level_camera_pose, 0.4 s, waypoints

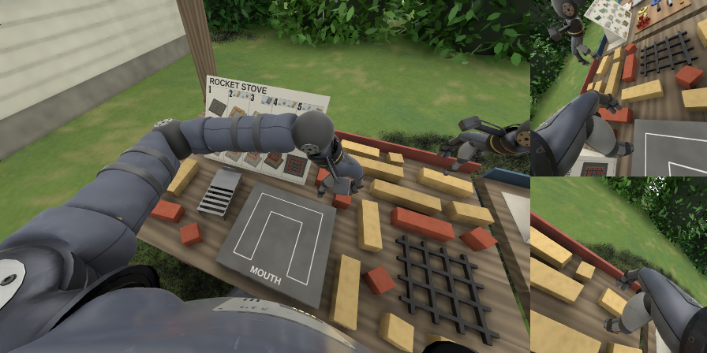R 555 406 362, 0 100 0, 43 1 90, 65, tips 15 7 125, 24 87 126, 6 87 125, -10 40 66, -21 39 60. L 186 396 250, -1 100 0, -99 -1 -17, 66, tips 15 -6 125, 24 -87 125, 6 -87 125, -10 -40 66, -21 -39 60. Base. Camera 1340, 0 80 60, 100 0 0
R639601340500600500543501590065t500500500i500500500m500500500r500500500l500500500 L546599312499600500401499483066t500500500i500500500m500500500r500500500l500500500 B500500500

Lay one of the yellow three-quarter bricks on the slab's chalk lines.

R660617342500600500548500588065 L579617302500600500404500527066
